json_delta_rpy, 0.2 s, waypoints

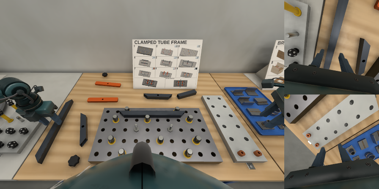R 339 -468 992, 0 1 -100, 93 -37 0, 42. L 380 410 903, 1 -2 -100, 5 -100 2, 48. Base. Head 0 45. Camera 111 0 1351, 71 0 -71, 0 -100 0

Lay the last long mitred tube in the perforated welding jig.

{"left": {"position": {"x": 1.0, "y": -1.5, "z": -9.0}}, "head": {"pan": -0.1, "tilt": 0.0}}
